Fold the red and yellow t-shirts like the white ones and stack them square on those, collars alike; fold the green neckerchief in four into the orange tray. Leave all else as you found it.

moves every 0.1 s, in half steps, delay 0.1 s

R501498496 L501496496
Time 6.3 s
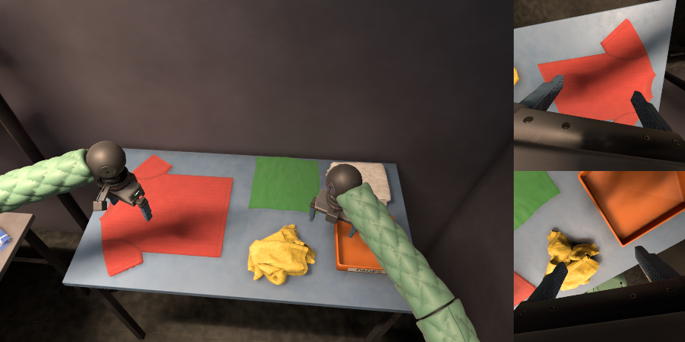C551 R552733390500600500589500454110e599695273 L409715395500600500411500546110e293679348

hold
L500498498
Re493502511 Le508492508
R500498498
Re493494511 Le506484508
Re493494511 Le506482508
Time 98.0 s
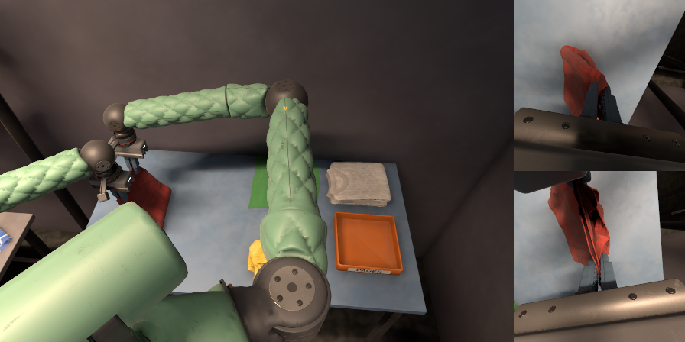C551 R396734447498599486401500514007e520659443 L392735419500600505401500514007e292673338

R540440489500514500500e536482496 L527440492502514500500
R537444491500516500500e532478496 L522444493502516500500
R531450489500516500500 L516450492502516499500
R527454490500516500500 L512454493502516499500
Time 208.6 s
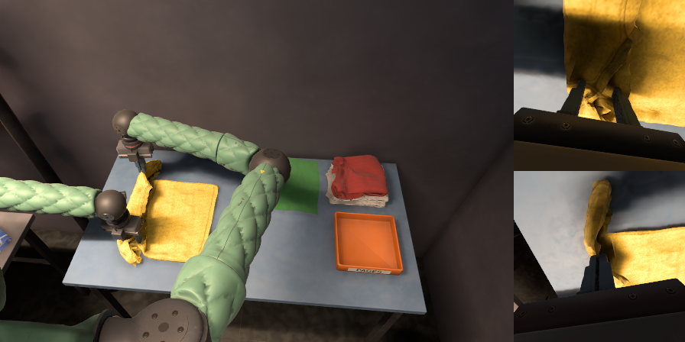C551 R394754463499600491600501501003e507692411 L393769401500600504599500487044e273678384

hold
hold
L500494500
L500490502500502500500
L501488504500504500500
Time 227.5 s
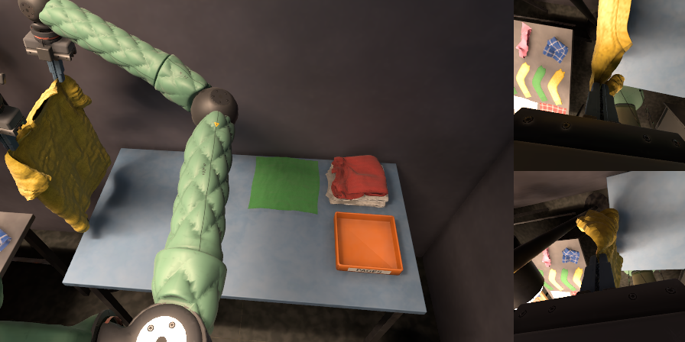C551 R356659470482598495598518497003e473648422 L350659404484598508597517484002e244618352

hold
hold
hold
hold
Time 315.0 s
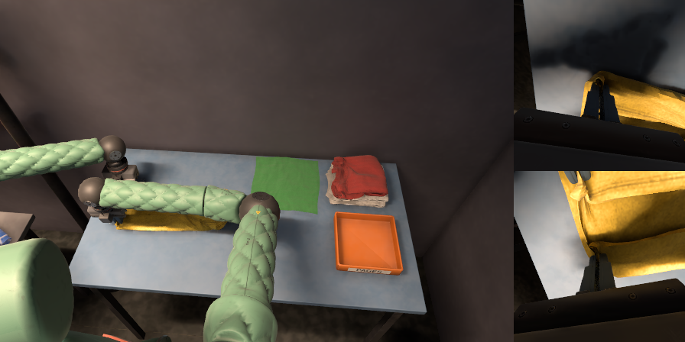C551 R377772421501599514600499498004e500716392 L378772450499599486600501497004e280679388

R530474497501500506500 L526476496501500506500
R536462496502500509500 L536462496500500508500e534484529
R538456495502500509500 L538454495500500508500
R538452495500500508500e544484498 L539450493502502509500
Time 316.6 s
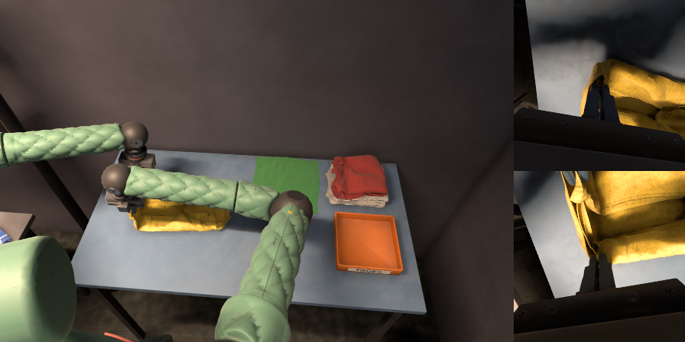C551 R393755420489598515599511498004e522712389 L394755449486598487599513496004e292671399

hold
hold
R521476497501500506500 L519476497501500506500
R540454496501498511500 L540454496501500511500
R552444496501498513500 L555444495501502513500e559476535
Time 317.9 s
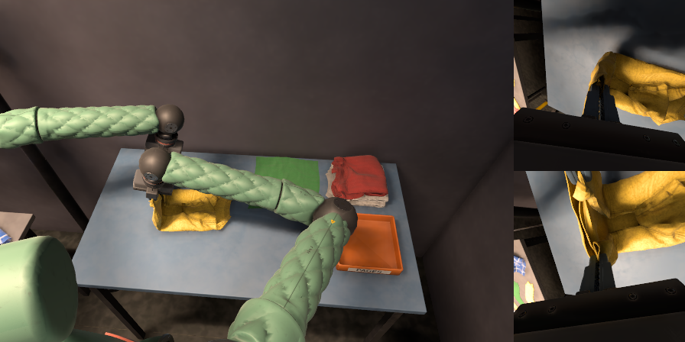C551 R417734419470594517595530499004e552706378 L417733448468594489595532495004e318657412

R552502496501498513500 L552502496503502513500
R552514496501498513500 L555516495503502513500e591486522
R552524496501500513500 L552524496501502511500e592478519
R553532494501500513500e554520441 L552528496501500511500e589498516
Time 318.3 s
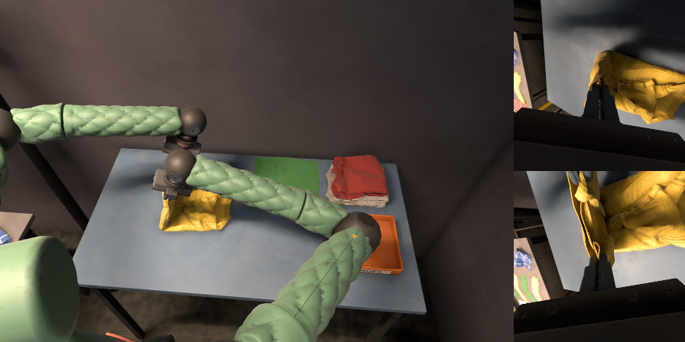C551 R428734419462591517592539500004e565709367 L429735447459591490591541494004e334656416

R551536494501500513500 L550536496501500513500e583528514
R548534497501500513500e546512437 L550536496501502513500e590518512
R545542495501500511500 L545542495501502511500e595498507
R544542496501500511500 L544540496501502511500e592504504
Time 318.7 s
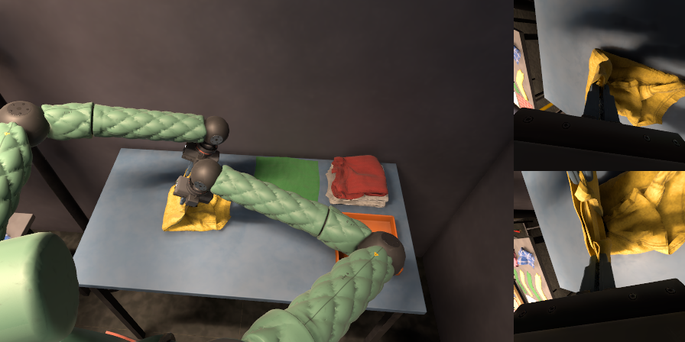C551 R440742418454587518588547501004e576712353 L441742447451586491587549494004e351655419

R544534496501498511500 L546532499501500511500
R542536496501498511500 L542538496502500509500
R540540496501500511500 L540540496502502509500
R538536497501500511500 L538534495502502509500
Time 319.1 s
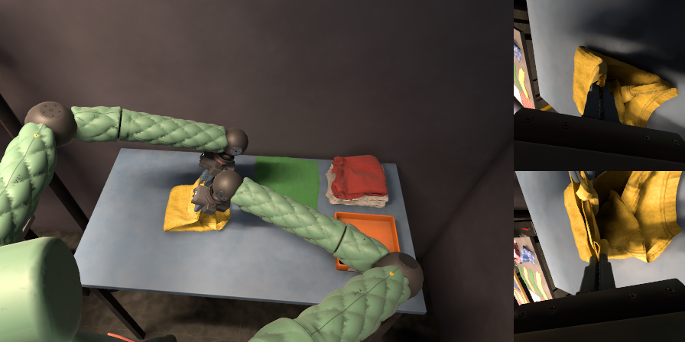C551 R448750418448583518585553502004e585715341 L450750446445583491583555494004e368657420

R536534496500500508500 L538532497500502508500e578532492
R536532496500500508500 L536532496500500508500e579532491
R532530497502500509500 L534530496502500509500e569540488
R530528497502500509500 L530530497502502509500e563544487
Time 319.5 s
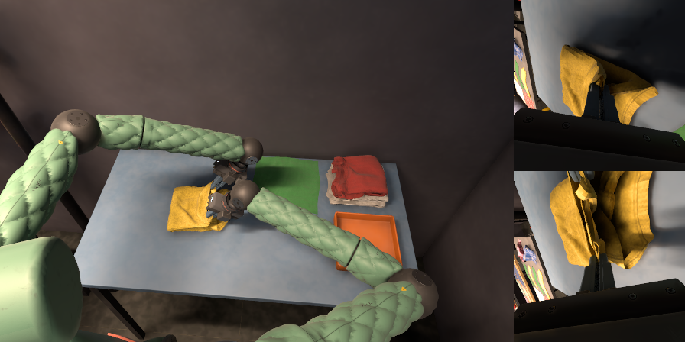C551 R458759417441579519580560502004e591716331 L459759446439579492579561493004e382663418

R525524498501500506500 L525522498501502506500e555536487
R515512498 L513512497e539524491
L502502499
hold
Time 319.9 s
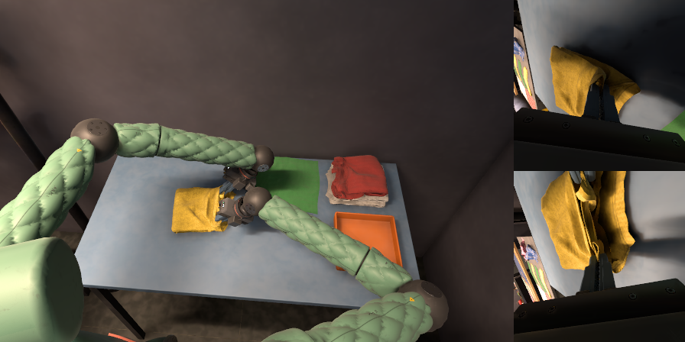C551 R464765417437576519577563502004e594717325 L465765446435576493576565493004e390668417

hold
hold
L499496498
R496498499 L496496499
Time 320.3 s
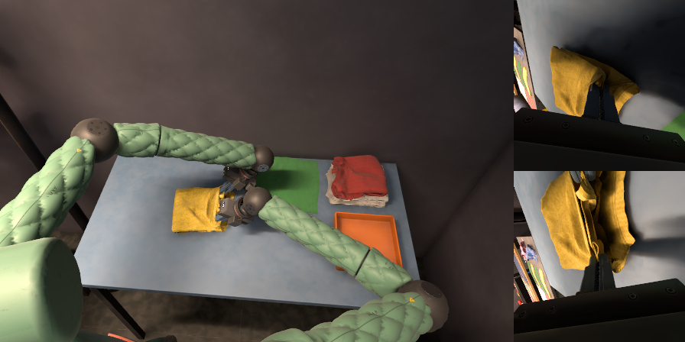C551 R464765417438576519577563502004e594717325 L465765446435576493576565493004e391668417

R492498498 L494496501
L494498499
hold
hold
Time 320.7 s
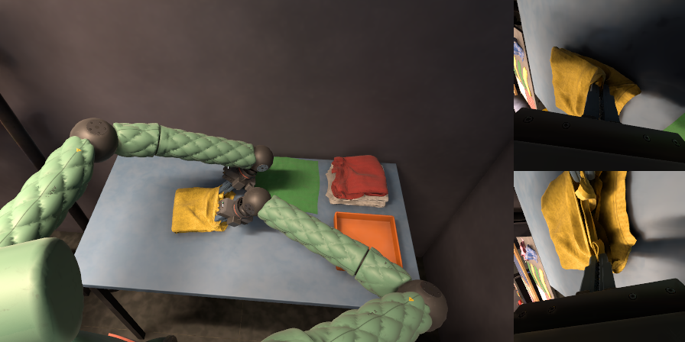C551 R463765417438576519577563502004e593717325 L465765446435576493576564493004e390668417

hold
R499498498501498502500 L498498500501500502500
R497500497501498506500 L498500500501500506500
R494502499500500508500 L499502498500500508500
R494502499502500509500 L499502498502500509500
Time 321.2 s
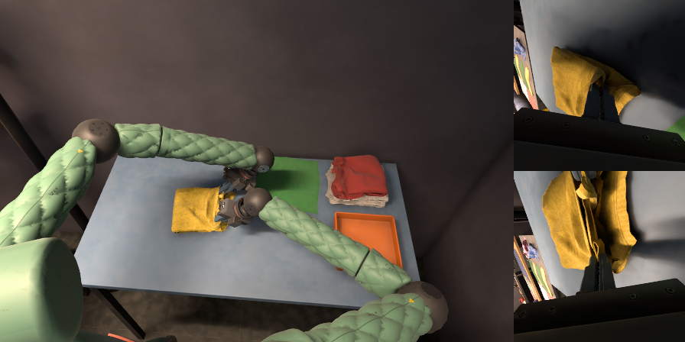C551 R463765417435574519576565503004e594718324 L465765446433574493574567493004e391668416

R496502499501500506500 L499502498502502507500
R497500497501500504500 L499500498501502504500
hold
R497498497
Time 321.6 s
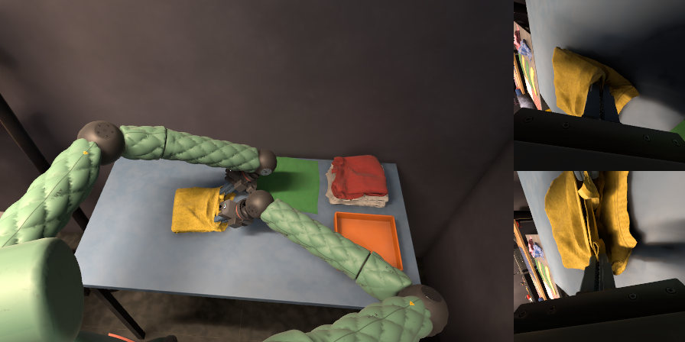C551 R463766417432571519573568503004e594719323 L465766446430571494571570493003e394669416

hold
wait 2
R499496498500500500510 L497498497500500500510
R495494497500500500508 L494494499500500500507
R492492498500500500507 L492490498500500500511
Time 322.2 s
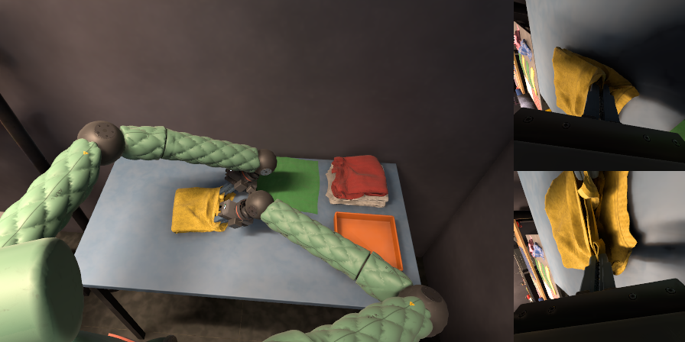C551 R463766417432571519573568503010e594719323 L465766446430571494571570493006e394669416

R492492498 L492490498
R492492498 L494492499
L496494499
R499494498
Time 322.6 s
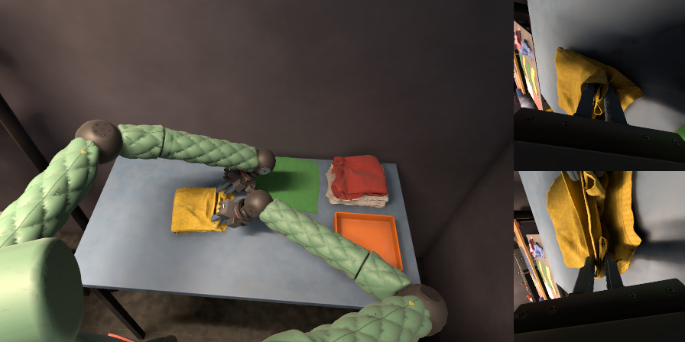C551 R462765417432571519573568503017e593719323 L464765446430571494571570493017e393668416

R509494498 L507496498
R519494497 L519494497
R530492495 L531490493
R534488494500500498503 L534488494500500500503
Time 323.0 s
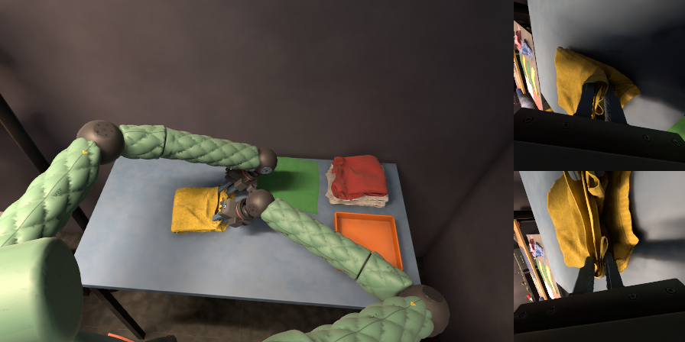C551 R464764417432571519573569503017e595718322 L466765446430571494571570493017e395669416

R536484495499500494500 L538486495499500494500e544508488
R534482496499500489505 L534482494499498487508
R528476497498502481500 L528476495498498481500
R521474497496502474508 L519474497498498475508
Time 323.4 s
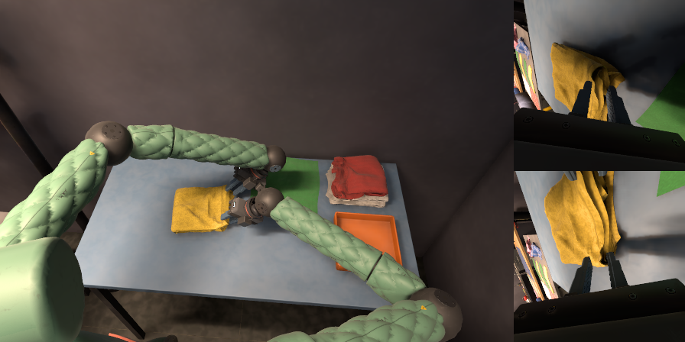C551 R472762416435574519575566503025e598713319 L474762445433574493574567493025e400668414

R509474498497502470500 L509474498499498471500
R500476498497502468510 L500476498497498468510
R497476497496502468500e483482553 L499478498497498468500
R496478499496502468509 L497478497497498468509e444504509
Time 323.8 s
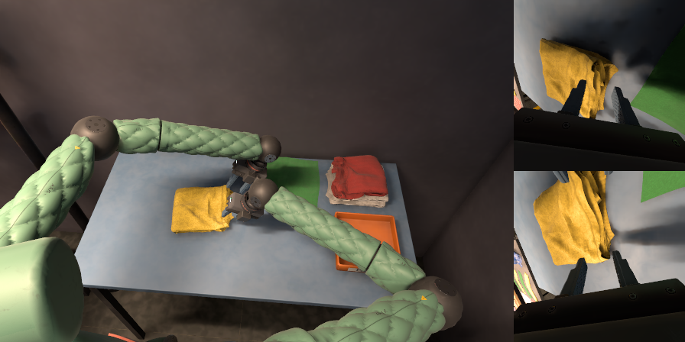C551 R475757416452586518587548500043e598708325 L477757445450586491586550493043e389666417

R497480497497502468500 L497478497497498468500e449504508
R495480497497502470504 L496478499497498470504e445510505
R496482499497502477500 L496482499497498477500e460514503
R496488499498500483500 L494490499498498483500e473516502
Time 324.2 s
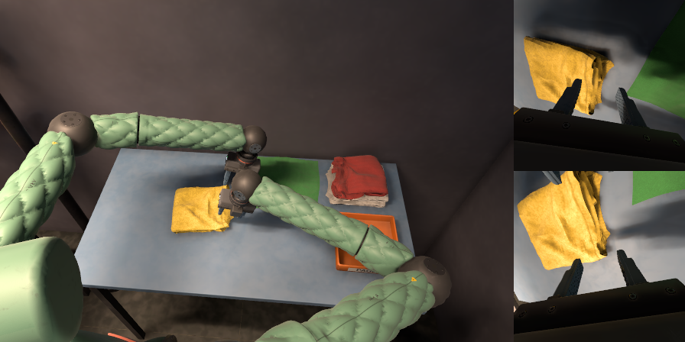C551 R475753415473595517596528498056e593705336 L477753445470595489596529494056e375664419

L499492498
R499496498
hold
hold
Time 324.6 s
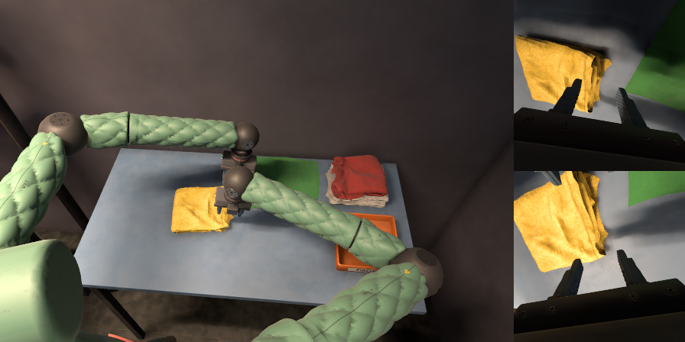C551 R474752416480597516598520497056e591704340 L477752445478597488597522494056e370665419

hold
hold
R496498499 L496498499
R494498499 L496498499
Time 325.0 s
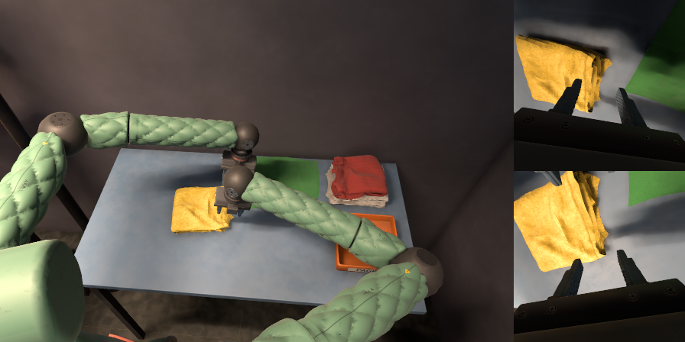C551 R474751416480597516598520498056e591704340 L477752445478597488597522495056e370665419

hold
L497498497
hold
hold
R490504500499500496500 L492502498501500496500
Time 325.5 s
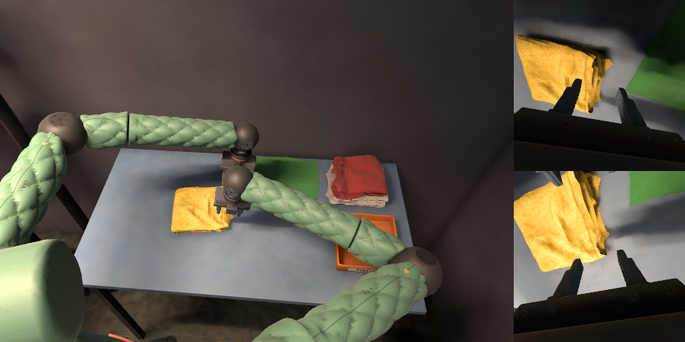C551 R474752416480597516598520498056e591705341 L476752445478597488597522494056e370665419

R484510500498500493500 L486508499500500492503
R473516502498500491500 L478516499500500490500
R470520503499502489497 L476520498500498490500
R470524503499502489500 L478524497500498490500
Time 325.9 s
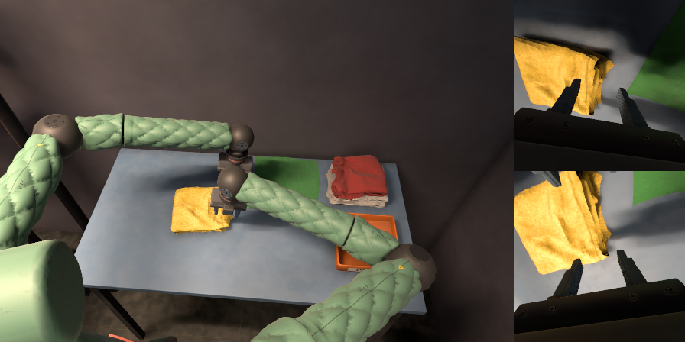C551 R471754416484598514599516497056e587706345 L474754445482598488598517494059e365667419

R475526500498500491500 L480526497500500492500
R485530501 L489530495501500494500
R492536498499500498500 L495534497e507528498
R499538498 L499536498e515526498
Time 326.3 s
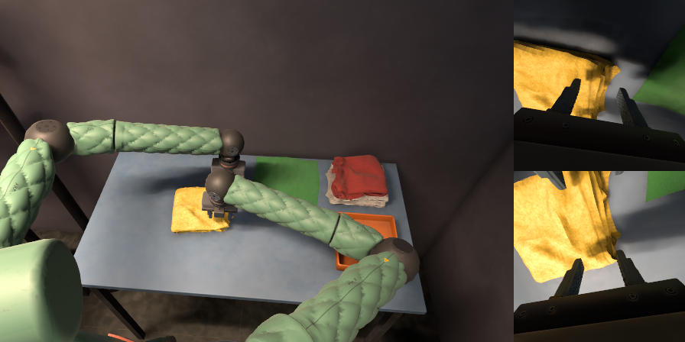C551 R466761417490599513599510496053e582710350 L470761444488599489599511495059e359672419

R499536498 L499534498e517526498
R499528498 L497530497
R496516499 L496516499
R498506500 L496506499
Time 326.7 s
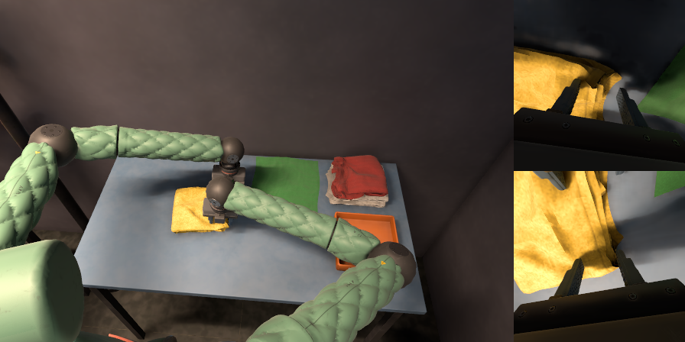C551 R466769417491599513599510496053e581713349 L470769444488599489599511495059e360675419

hold
hold
hold
hold
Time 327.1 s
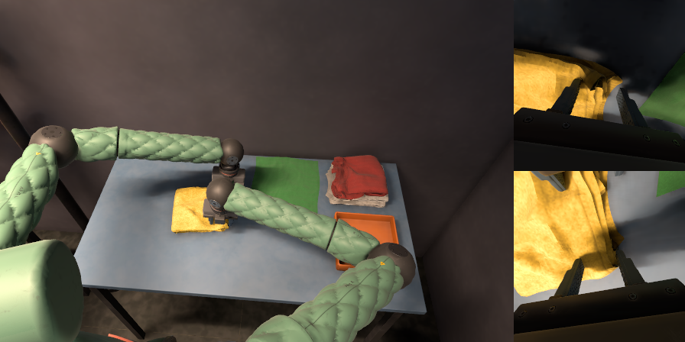C551 R466770417491599513599510496053e581714349 L470770444488599489599511495059e360676419

hold
L500496498
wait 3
R500502498 L498502500
R501506496 L498506500
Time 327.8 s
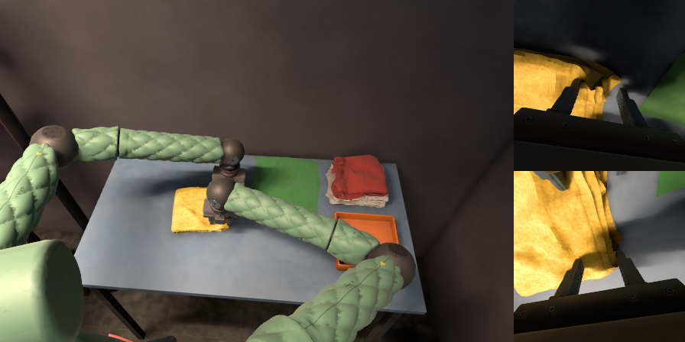C551 R466770417491599513599510496053e581714349 L470770444488599489599511495059e360676419

R499508496501500502500 L498508500500500502500
R499508498 L496508499
R500510498 L497508497
R500510498 L497508497
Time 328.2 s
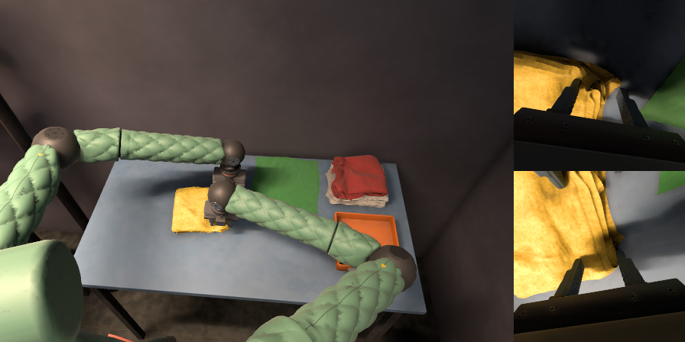C551 R466772417489599513599511496053e581715347 L470772445487598488599512495059e361677419

L497510497
L497510497500500502500
hold
hold
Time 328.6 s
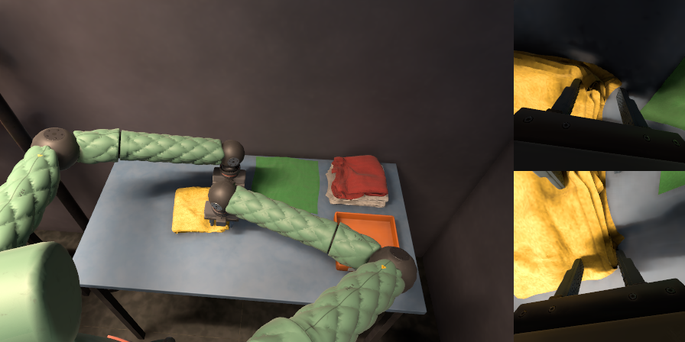C551 R466772417489598514599512497053e581715347 L470772445488599489599512496059e361677419

R499508498498500500493 L495510497500502502495
R494508499498500500490 L492510498500500502489
L490510498500500502500
R492508498500500500490 L488508497500500502490
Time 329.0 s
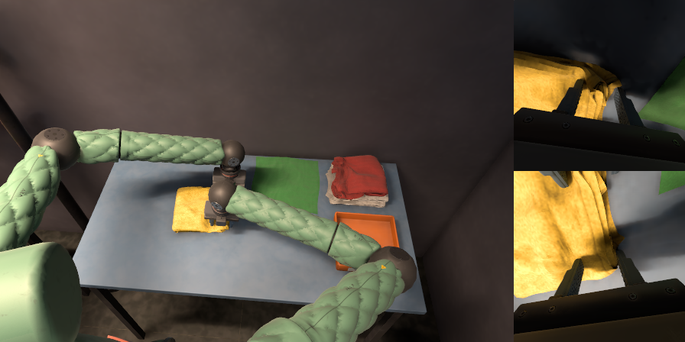C551 R466772417489599513599512496053e581715347 L470772445487599489599512495049e361678419

R494508499500500498490 L486508497500500502490
R494508499 L490508498500500500495
R492508498 L490508498
R492508498500500498490 L488508497500500500490
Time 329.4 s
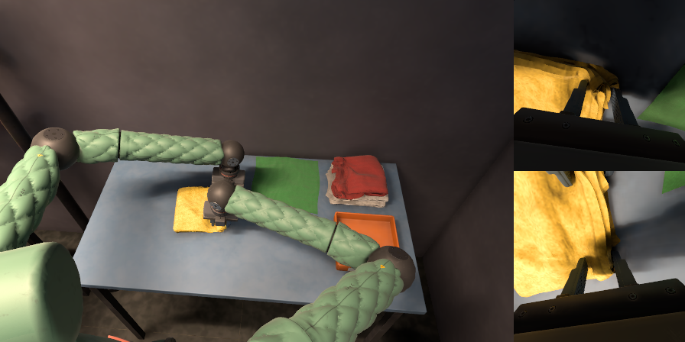C551 R465772417488598513599512497035e581716348 L469772445486598489599513495039e360677419

R492508498500500498490e494500507 L488508497
R496510499500500498495 L492510498499500498492
R494510499 L490510498
R494510499499500498492 L493510496500500498495
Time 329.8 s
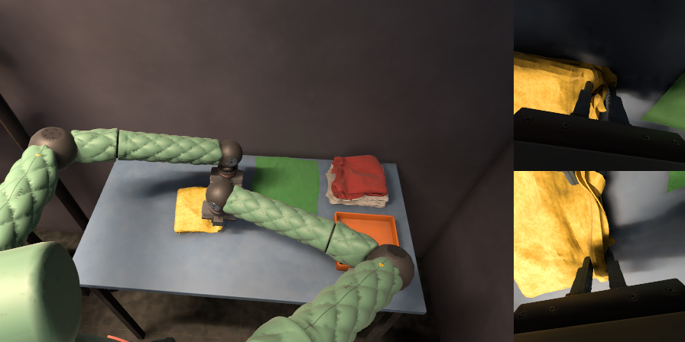C551 R464772417488598514599512497022e580715348 L467772445486598489599514495021e359677419

R492510498 L491510496
R492510498499500498493 L493510496499500498493
R492510498 L490510498
R492510498500500500494 L493512496498500500494
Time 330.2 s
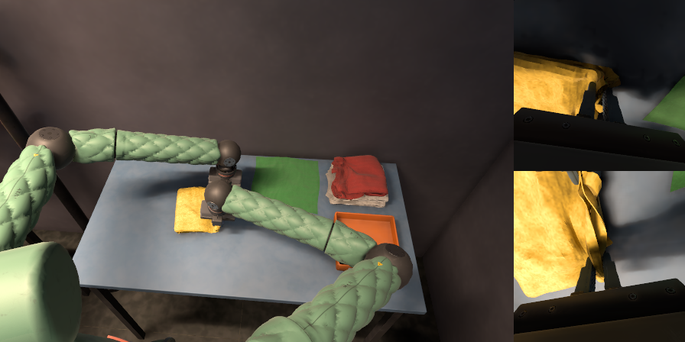C551 R463771417489598513599512497013e579715349 L466772445486598490599513495012e358677419

R490510498500500500494 L491510496500500500494
R491510496500500498495 L491512496
R493510496500500498495
R495512497500500500495
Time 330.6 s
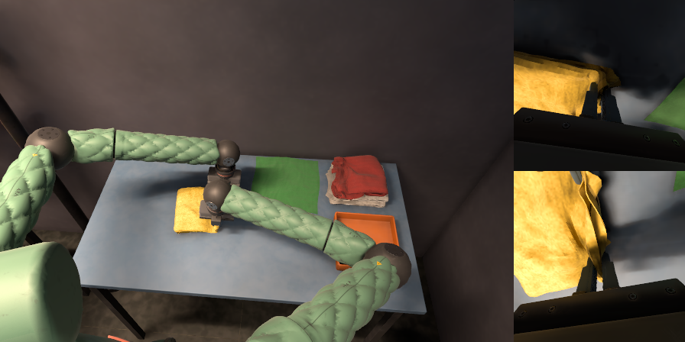C551 R462771417489598514599512497010e579715350 L466772445486598489599513495007e357677418

hold
hold
R494496499499500498500 L490496498
R490476498 L486478499499500498500e494494501
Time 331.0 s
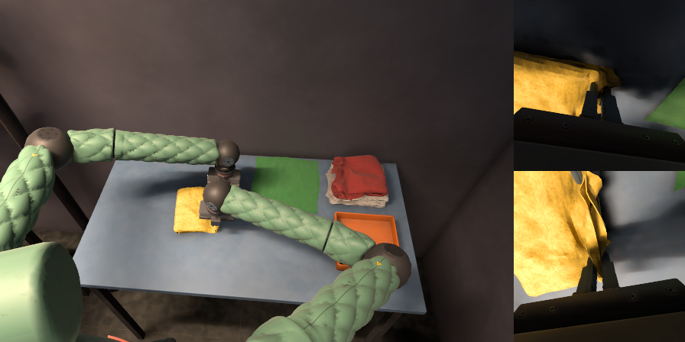C551 R462771417488598514599512497010e579715350 L465772445486599489599513495007e357677418

R484458498 L484456498e485482501
R480442497500500498500 L482438498e483472502
R478432499501500496500 L480432497500500498500e481472502
R478432499 L476434498501500496500e473474500
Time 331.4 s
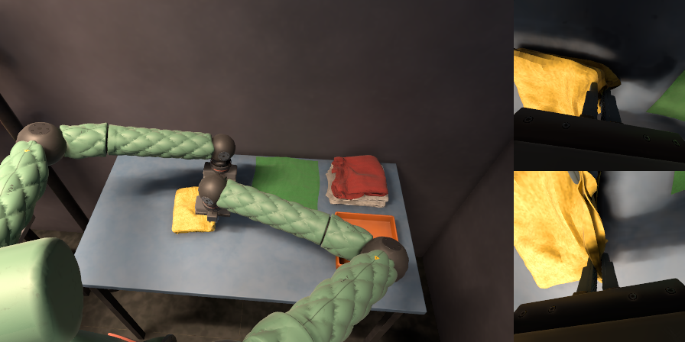C551 R459764417490599513599511497009e577713353 L462764445488599489599512495007e352672419

R473434502499500498500 L471436501
R469444501499500498500e473480535 L468442503499500498500
R468442503e471474536 L467442502
R469442501499500496500 L469440501499498498500
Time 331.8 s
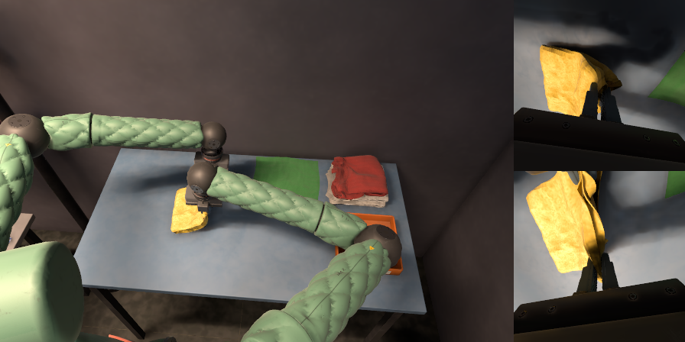C551 R454750417492599513600509497009e573708360 L457751445489599489599510495007e344664418

R473442500 L473442500499498496500
R477436501 L477436501
R489434501500500498500 L488436499500500498500
R496434499499500496500 L498434500501500496500
